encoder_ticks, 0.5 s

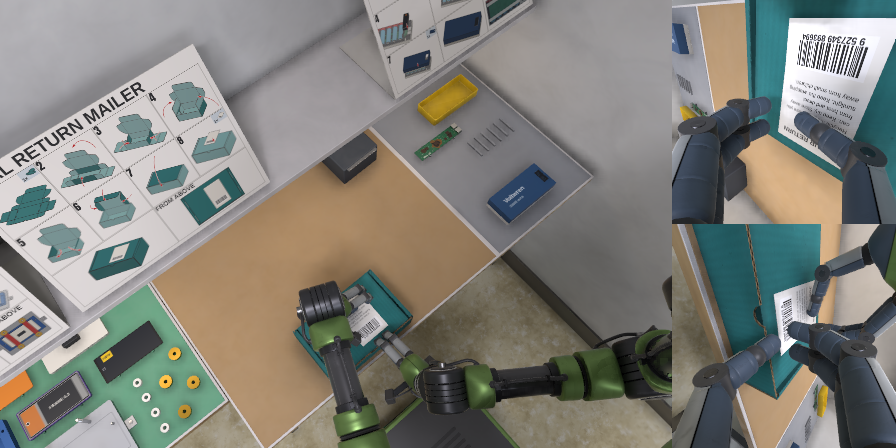R joints -56 -20 107 -15 -78 57, 366 -18 899, 84 0 -54, 54 1 84, 6, tips 0 -11 146, 12 12 147, -12 11 147. L joints -22 7 86 0 -92 -67, 476 -32 897, 2 -65 -76, 0 76 -65, 21, tips 0 18 145, 12 -20 146, -12 -20 147. Torso joints 758. Base. Camera 234 171 2052, 34 -23 -91, -63 -78 -4
1413,1817,3268,1881,1166,2701,6,0,-11,146,12,12,147,-12,11,147,1793,2125,3029,2047,998,1287,21,0,18,145,12,-20,146,-12,-20,147,758,0,0,2048

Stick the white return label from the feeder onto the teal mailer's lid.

1326,1819,3127,1754,1310,2874,0,0,1,143,12,3,145,-12,2,145,1784,2098,3057,2049,992,1291,56,0,54,148,12,-19,146,-12,-20,147,757,0,0,2048
